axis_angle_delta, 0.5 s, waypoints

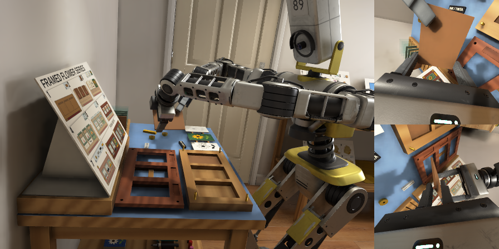R 452 -187 160, 59 56 -58, 2 71 71, 20. L 532 -158 142, -2 -71 -71, 3 71 -71, 84. Base. Camera 783 739 403, -36 -89 -28, -93 34 10

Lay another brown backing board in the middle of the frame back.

right position: -0.5 -2.9 1.3; rotation: -0.98 -0.12 -0.13 0.2
left position: -0.6 3.4 -2.2; gripper: 7.8
base: 0.0 0.0 0.0
